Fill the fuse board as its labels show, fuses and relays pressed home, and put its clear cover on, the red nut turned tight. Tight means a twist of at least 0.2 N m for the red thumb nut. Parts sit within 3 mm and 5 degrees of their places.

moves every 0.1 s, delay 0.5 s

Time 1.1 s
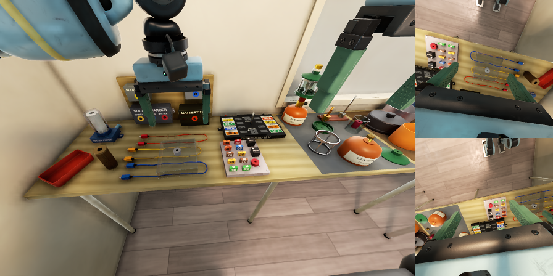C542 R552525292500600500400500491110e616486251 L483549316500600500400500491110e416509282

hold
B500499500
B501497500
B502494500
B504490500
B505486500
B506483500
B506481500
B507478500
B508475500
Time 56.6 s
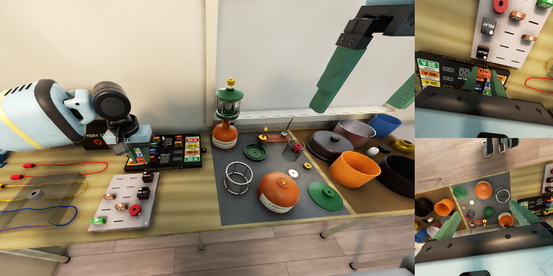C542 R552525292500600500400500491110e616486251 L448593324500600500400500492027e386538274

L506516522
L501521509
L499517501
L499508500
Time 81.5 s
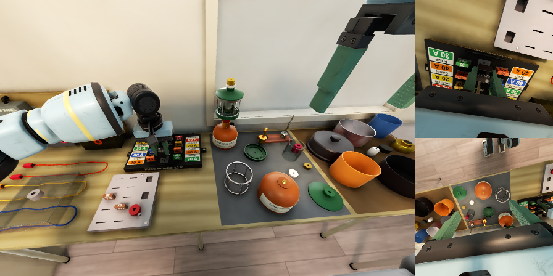C542 R552525292500600500400500491110e616486251 L457600335500600500400500492027e400543284

L501509499
L501510500
L500509500
L500507500
L499507500
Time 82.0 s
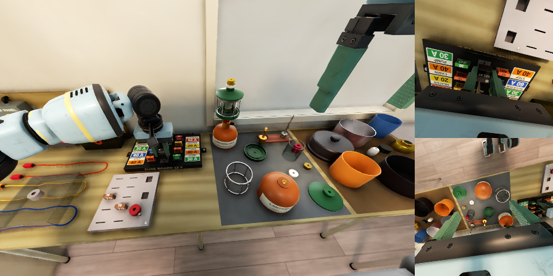C542 R552525292500600500400500491110e616486251 L457600335500600500400500492027e400543284

hold
hold
L499512500
L500517500
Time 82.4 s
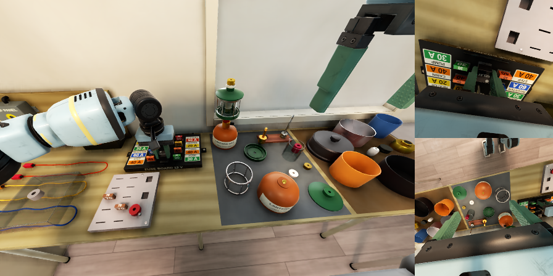C542 R552525292500600500400500491110e616486251 L457603335500600500400500492027e400545284

L499522500
L499527500
L499527500
L499522500
L499516500
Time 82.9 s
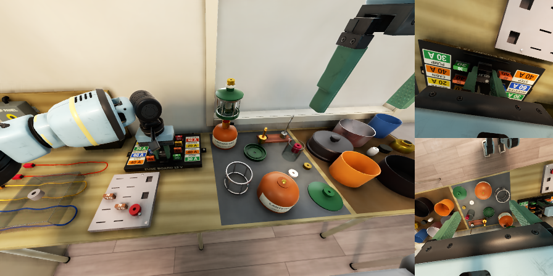C542 R552525292500600500400500491110e616486252 L457604335500600500400500492027e400546284

L499509500
L499503500
L499499500
hold
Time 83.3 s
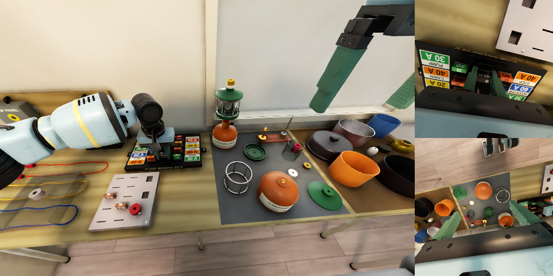C542 R552525292500600500400500491110e616486252 L457606336500600501400500492027e400547285

L500498500
hold
hold
L500500500
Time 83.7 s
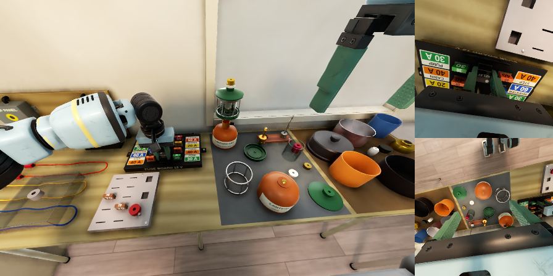C542 R552525292500600500400500491110e616486251 L457605335500600500400500492027e400546284

hold
hold
hold
L500500500500500500511
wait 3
L500496500
L499487499
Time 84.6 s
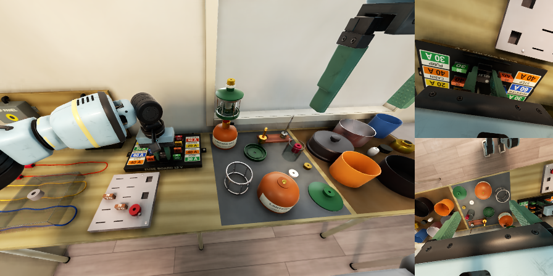C542 R552525292500600500400500491110e616486251 L457605335500600500400500492027e400547284

L497475499
L494462498
L485460493500500500511
L470471486e473485483
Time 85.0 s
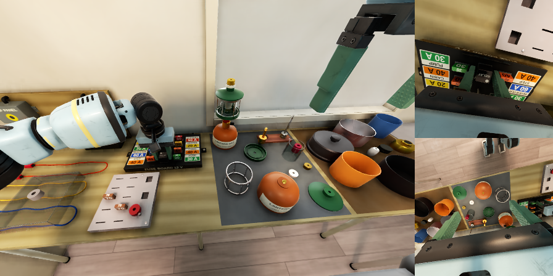C542 R552525292500600500400500491110e616486251 L457605335500600500400500492038e400547284

L457486481e465491476
L451495479499499500500
L450499479
L451502478500499501500
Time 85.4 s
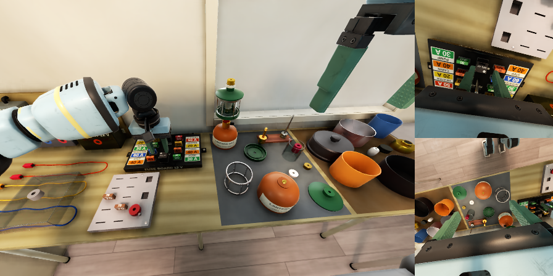C542 R552525292500600500400500491110e616486251 L455592334500600501400500492038e399542283

L451500479500499501500
L451500479
L451501479500499500500e472500460
L451501478
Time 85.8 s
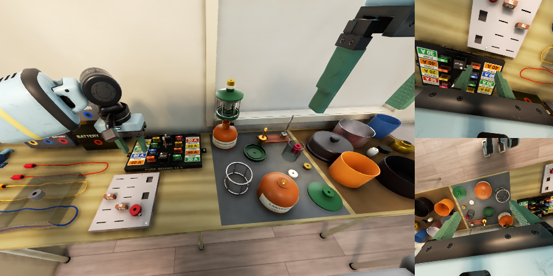C542 R552526292500600500400500491110e616486251 L437587326501600500400501491049e385539274

L451500478
L451499479499499500500
L451500479
L451500479500499501500
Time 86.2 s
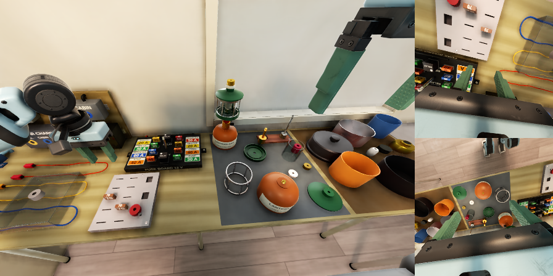C542 R552526292500600500400500491110e616486251 L416587317500600500400500490049e371540258

L453502479500499501500
L458508482
L467514487500499500500
L481519492
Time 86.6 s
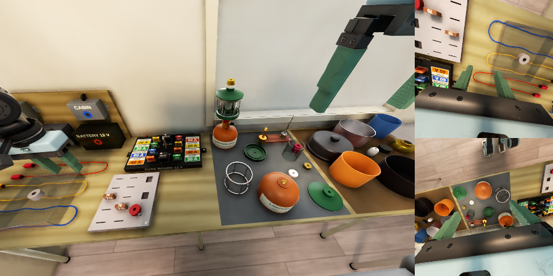C542 R552525292500600500400500491110e616486251 L395587307501600500401501489049e361541241

L493519497
L499513499
L500506500
hold
